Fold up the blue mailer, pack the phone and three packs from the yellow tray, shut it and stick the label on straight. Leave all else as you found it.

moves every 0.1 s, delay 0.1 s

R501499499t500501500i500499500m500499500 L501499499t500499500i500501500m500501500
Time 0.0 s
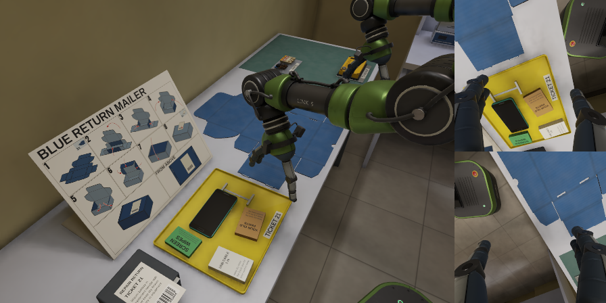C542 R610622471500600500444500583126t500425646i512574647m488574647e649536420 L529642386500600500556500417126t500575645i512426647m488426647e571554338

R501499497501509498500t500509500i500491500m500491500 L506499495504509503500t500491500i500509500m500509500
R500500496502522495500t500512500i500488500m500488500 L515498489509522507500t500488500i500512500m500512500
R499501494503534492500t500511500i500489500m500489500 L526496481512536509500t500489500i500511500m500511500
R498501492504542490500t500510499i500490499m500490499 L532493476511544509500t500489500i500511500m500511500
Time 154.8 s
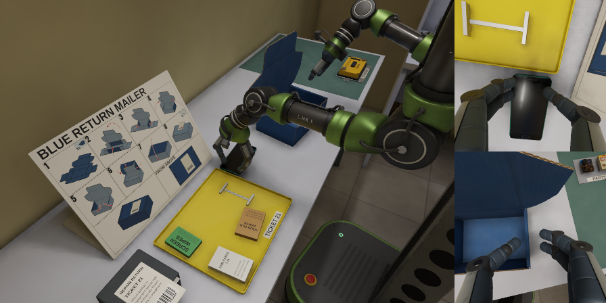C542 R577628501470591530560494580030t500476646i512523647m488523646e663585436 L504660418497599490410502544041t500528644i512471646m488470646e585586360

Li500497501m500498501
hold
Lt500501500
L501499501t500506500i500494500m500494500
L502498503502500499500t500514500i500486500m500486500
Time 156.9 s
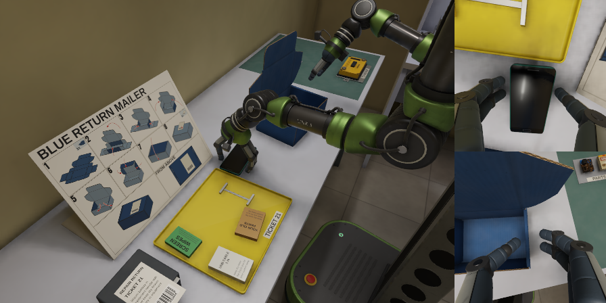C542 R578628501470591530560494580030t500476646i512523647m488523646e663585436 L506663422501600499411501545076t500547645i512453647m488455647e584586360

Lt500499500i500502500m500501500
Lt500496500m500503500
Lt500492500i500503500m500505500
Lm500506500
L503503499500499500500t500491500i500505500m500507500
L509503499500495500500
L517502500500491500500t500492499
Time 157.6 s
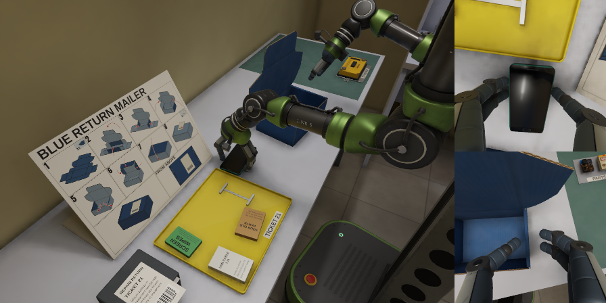C542 R578628501470591530560494580030t500476646i512523647m488523646e663585436 L506663423501600499411501545067t500543645i512458647m488459647e584586360

L524502499500486499500
L528502497500483499500
L529502494500480500500
L529502491500477500500
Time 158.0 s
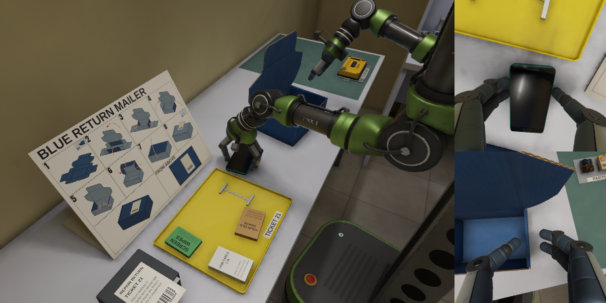C542 R577628502470591530560494580030t500476646i512523647m488523646e663585436 L511663423501600500406501534067t500543645i512459647m488460647e586586358

L530502490500475500500
L531502488500473500500
L532502487500471500500
L533502486500470500500
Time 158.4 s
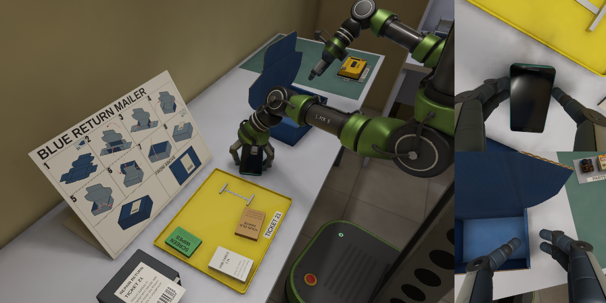C542 R577628502470591530560494580030t500476646i512523647m488523646e663585436 L520663421501600500400501509067t500543645i512459647m488460647e589585354

L533501485499470500500
L534502484499470500500
L534502484499470500500
L534502484500470500500
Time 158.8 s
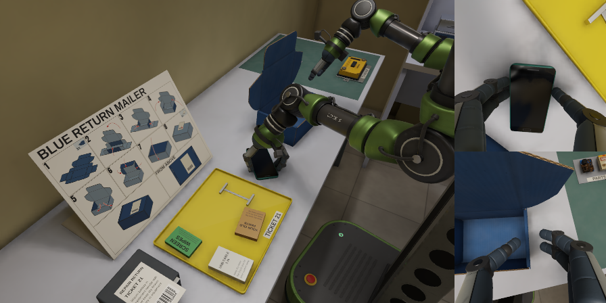C542 R577628502470591530560494580030t500476646i512523647m488523646e663585436 L530663417501600501403501477066t500543645i512459647m488460647e590585349

L534502483500470500500
L534502482499472500500
L533502482499475500500
L533502481499478500500
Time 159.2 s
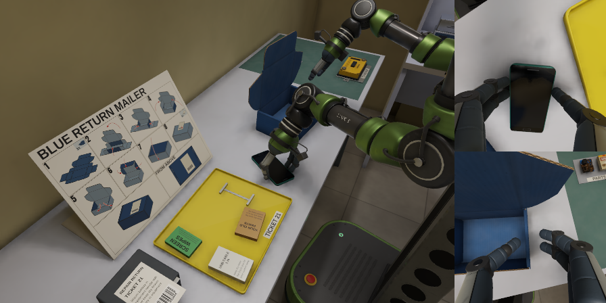C542 R577628502470591530560494580030t500476646i512523647m488523646e663585436 L540663412501600501415501448066t500543645i512459647m488460647e590584345

L532502481499481500500
L531502481499484499500
L530502481499487499500
L529502481499489499500
